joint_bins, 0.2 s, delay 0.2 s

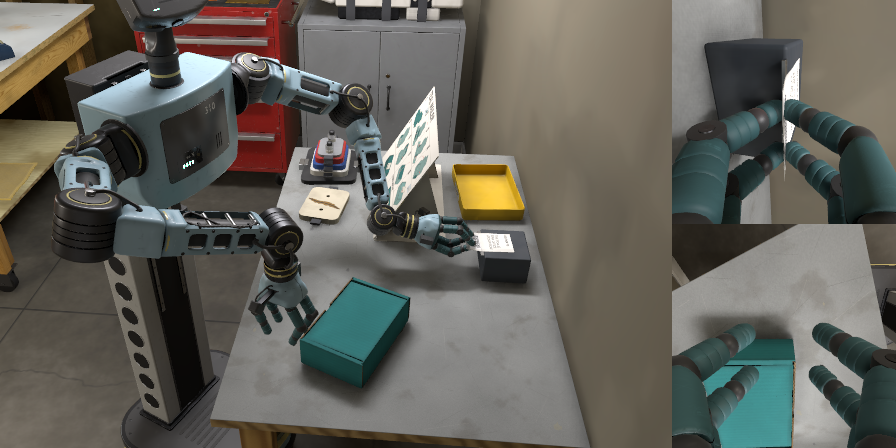R joints 108 46 -119 109 97 -71 -122, 452 -186 970, 0 0 -100, -100 -1 0, 40, tips 19 -28 131, 19 28 131, -19 28 131, -19 -28 131. L joints 62 48 -110 85 -22 -68 -51, 618 365 880, 89 41 -21, 20 9 98, 0, tips 19 5 130, 19 -6 130, -19 -4 130, -19 7 131. Torso joints 750. Base. Camera 983 -893 1826, -42 70 -58, 86 50 -1

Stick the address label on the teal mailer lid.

128 128 128 128 128 128 128 91 128 128 128 128 128 128 128 128 128 128 128 128 137 130 131 146 137 118 114 0 128 128 128 128 128 128 128 128 128 128 128 128 128 128 128 128
